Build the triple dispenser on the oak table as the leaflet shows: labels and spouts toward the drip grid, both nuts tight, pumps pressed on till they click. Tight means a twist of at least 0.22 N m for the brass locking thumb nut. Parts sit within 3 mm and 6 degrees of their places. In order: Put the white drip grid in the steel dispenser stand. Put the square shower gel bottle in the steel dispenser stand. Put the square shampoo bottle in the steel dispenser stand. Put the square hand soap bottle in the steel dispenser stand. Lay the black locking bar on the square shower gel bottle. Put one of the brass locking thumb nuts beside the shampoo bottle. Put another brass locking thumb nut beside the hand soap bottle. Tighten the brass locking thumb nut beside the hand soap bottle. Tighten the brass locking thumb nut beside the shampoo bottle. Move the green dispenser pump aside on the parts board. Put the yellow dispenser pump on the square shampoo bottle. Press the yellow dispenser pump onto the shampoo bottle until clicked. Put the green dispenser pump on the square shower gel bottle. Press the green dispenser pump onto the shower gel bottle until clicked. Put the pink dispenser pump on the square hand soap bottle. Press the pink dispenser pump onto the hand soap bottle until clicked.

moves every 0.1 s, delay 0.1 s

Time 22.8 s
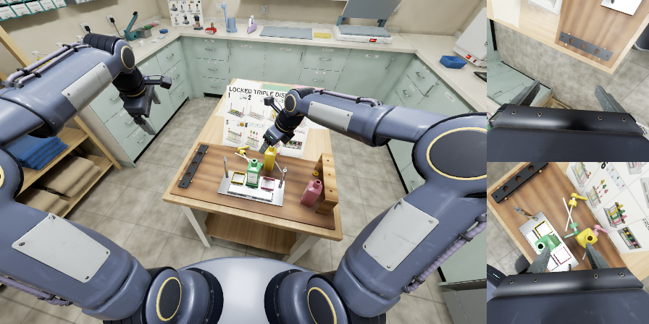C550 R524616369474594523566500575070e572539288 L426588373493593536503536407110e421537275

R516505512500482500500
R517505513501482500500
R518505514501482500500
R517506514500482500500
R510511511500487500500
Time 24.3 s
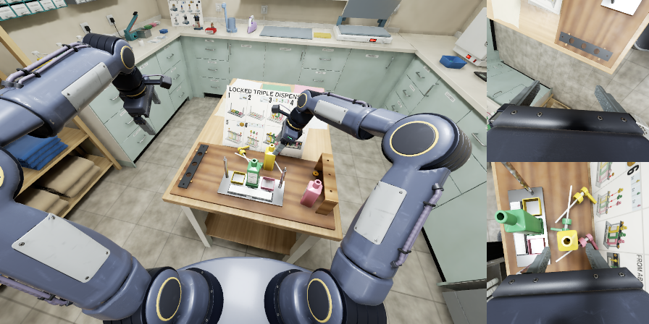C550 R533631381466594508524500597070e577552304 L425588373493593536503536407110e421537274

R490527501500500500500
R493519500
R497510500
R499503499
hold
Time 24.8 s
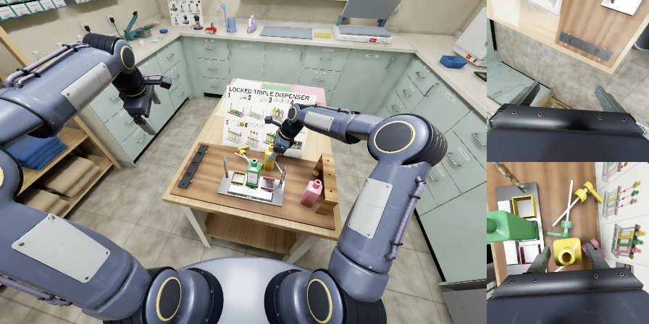C550 R529642381467594508524500597070e575556309 L425588373493593536503536407110e421537274

R500499499500500500460
R500499499500500500460
R500499499500500500460
hold
R500499499501500500460
R500499499501500500490
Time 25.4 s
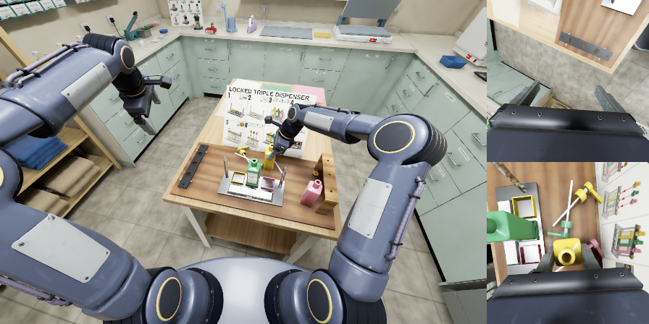C550 R529642381467594508524500597048e575556309 L425588373493593536503536407110e421537274

R500497499500500500490
R501485499500500500490
R500472499500501500500
R495465499500505500500
R490468498500510500500 L500499498
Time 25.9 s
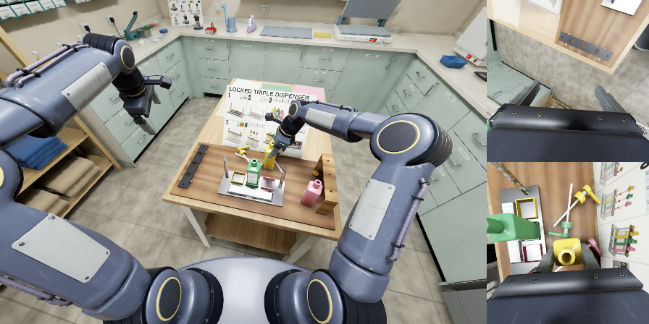C550 R529636381467594508525500597048e575554307 L425588373493593535503536407110e421537274

R486478497500515500500
R485489497500517500500
R485496498501518501500
R486498498501519501500
R486498497500519500500
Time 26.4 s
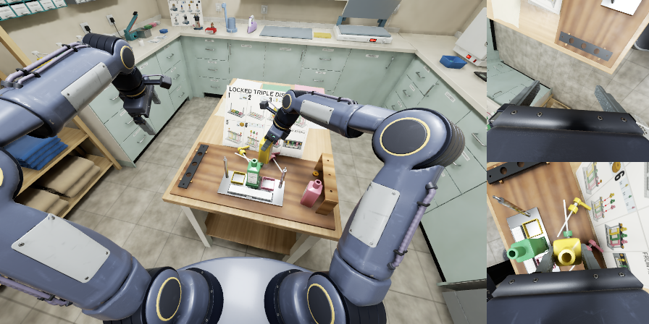C550 R522627381470594517550500587048e570548302 L425588373493593535503536407110e421537274

R486498497500519500500
R486499497500519500500
R488499497500519500500
R488499497500519500500
R488498497500519500500
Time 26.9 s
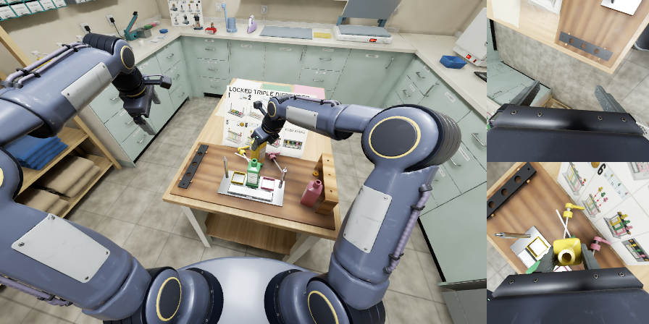C550 R515627380479594527578500563048e561544299 L425588373493593535503536407110e421537274

R488498497500518500500
R487499497500519500500
R487499497500519500500
R487499496500519501500
R488498496500519501500
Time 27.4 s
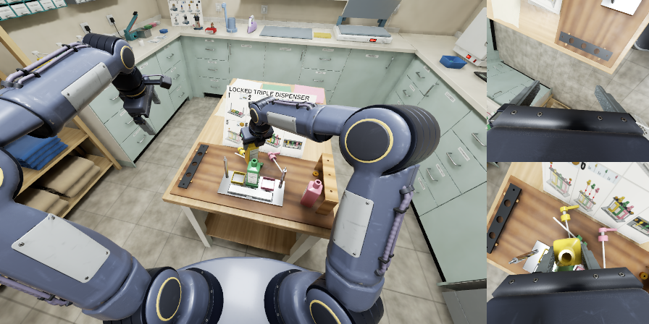C550 R508627379489594532595500532048e550542297 L426588373493593535503536407110e421537274

R488499495500519500500
R488500493500519500500
R487500491501519500500
R488500488501519500500
R490501485500517500500
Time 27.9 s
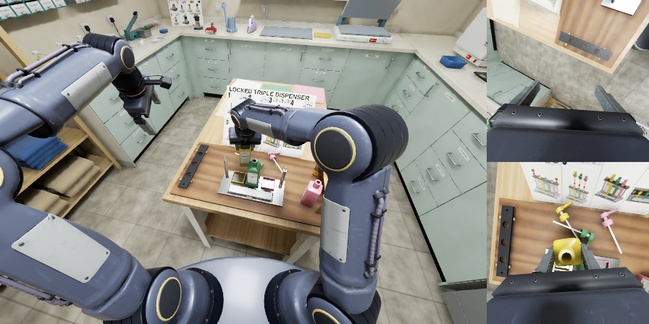C550 R501628376501594534600500496048e538541294 L426588373493593535503536407110e421537274

R491503479500512500500
R492504474500507500500
R493504473
R495504476
R497502485
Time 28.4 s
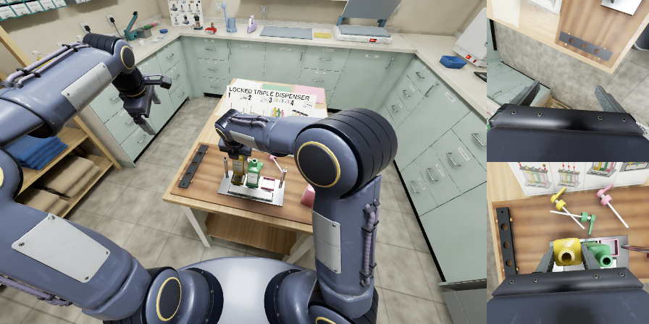C550 R495630365508594534597500477048e531539288 L426588373493593535503536407110e421537274

hold
hold
hold
hold
R501504498
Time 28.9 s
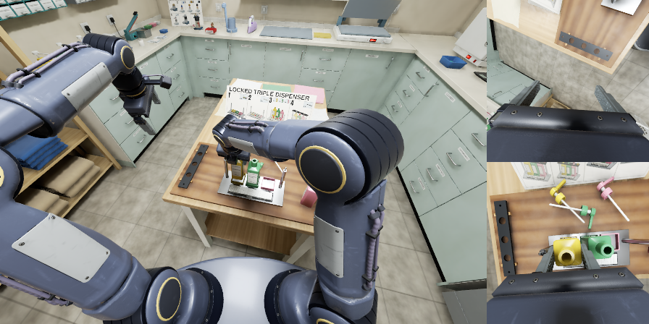C550 R494631362508594533597500477048e531539286 L426588373493593535503536407110e421537274

R502509498
R502511499
R501510499
R501511498
R501510498
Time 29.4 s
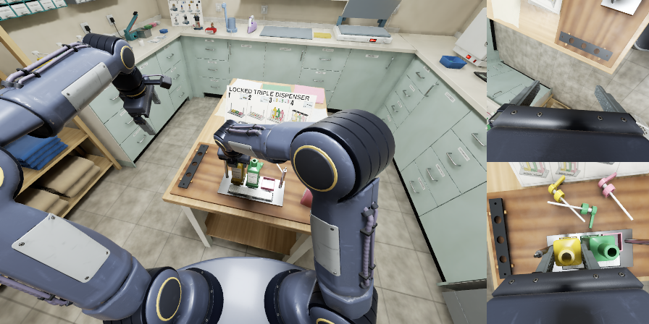C550 R495636362508594533597500477048e530540288 L426588373493593535503536407110e421537274

hold
hold
hold
R501501499499500500510
R501501499499500500507
hold
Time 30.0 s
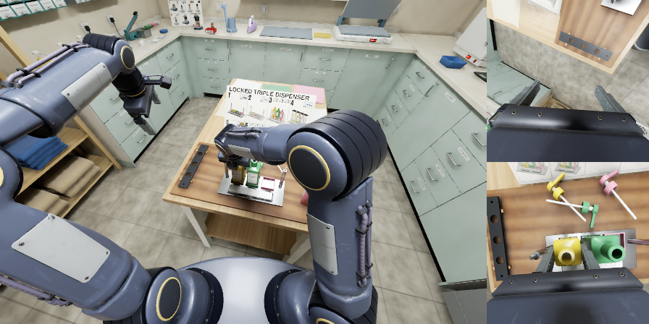C550 R495638362508594533597500477048e529540289 L426588373493593536503536407110e421537274

hold
hold
hold
R500494497
R499482493
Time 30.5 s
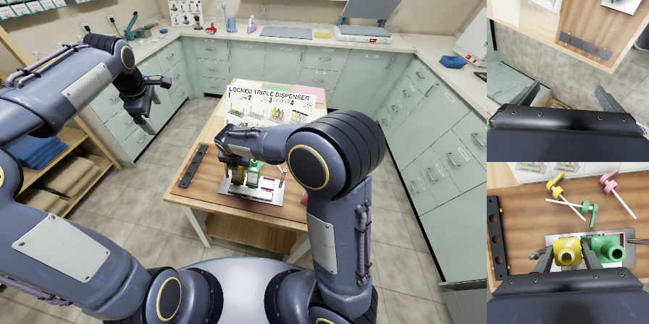C550 R495638362508594533597500477055e528540289 L426588373493593535503536407110e421537275

R499468490499497500500
R500457490497492499500
R509461490494487497500
R524474490493485497500
R534485489492484497515
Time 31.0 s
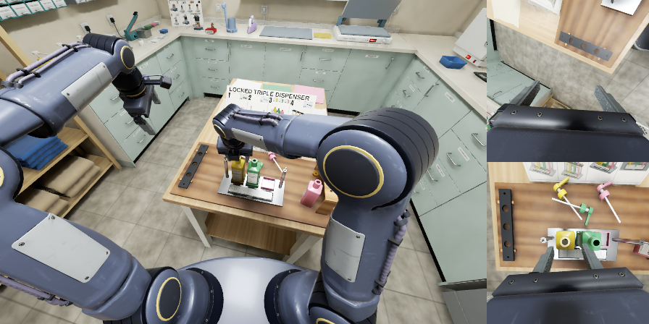C550 R497621357506596528600496491055e537536284 L426588373493593536503536407110e421537275

R538492488492483496500
R538495488492483496500
R536495488492484497500
R536495488492484497500
R535496489493484496500
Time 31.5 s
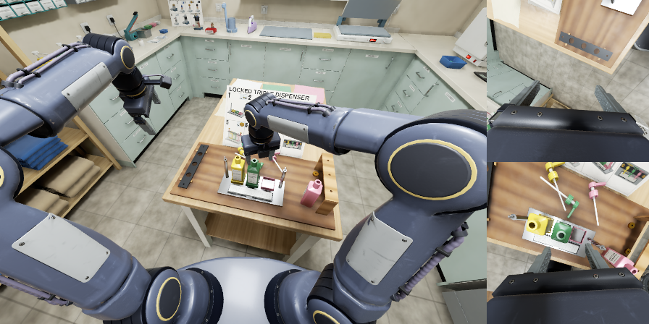C550 R516617351505599516597491523070e553534281 L426588373493593535503536407110e421537275

R535496489493484496500
R534495489492484496500
R535495489492484496500
R535495489492484497500
R535495488492484497500
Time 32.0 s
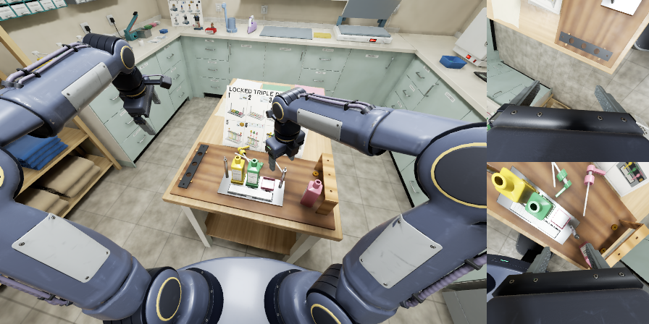C550 R535615346509600504585491553070e562533277 L425588373493593535503536407110e421537275

R536495488493484496500
R538495488493484496500
R538494489492484496500
R536501489492484496500
R530514491493484497500
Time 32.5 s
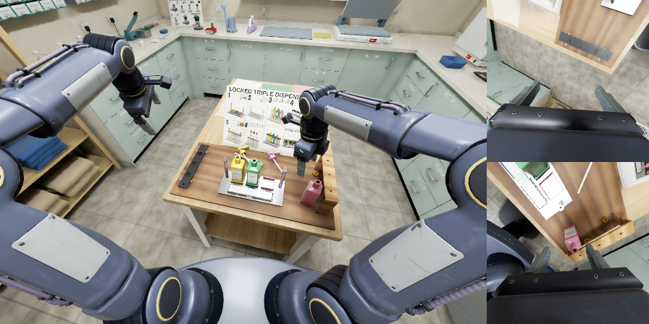C550 R554613340516599493564495577070e569533273 L425588373493593536503536407110e421537275

R521523493494486497500
R511525495496491498500
R504520497498495498500
R501509498
R500501498500500500500
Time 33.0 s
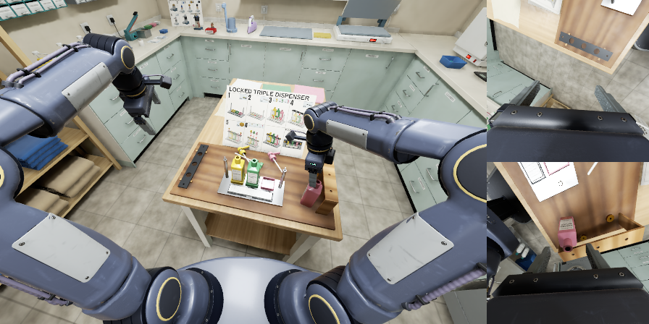C550 R562624338521597488549500587070e570534276 L425588373493593535503536407110e421537275

R500499499
hold
hold
hold
R502512497500499500500
R505525496500498500500
